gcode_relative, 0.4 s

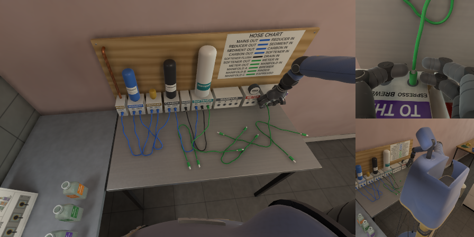R 781 -724 90, 20 -1 -98, 7 100 0, 21, tips 0 -23 158, 15 21 160, -15 20 160. Base. Head -9 51. Camera 132 -23 890, 62 -9 -78, -16 -99 -1

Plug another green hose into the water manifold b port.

G91 G1 X-28.2 Y19.5 Z33.3 A0.1 B1.1 C-5.0 S25.1
M100 (thumb) 0.0 -2.5 0.4
M100 (index) 0.0 1.7 0.1
M100 (middle) 0.0 2.5 0.0
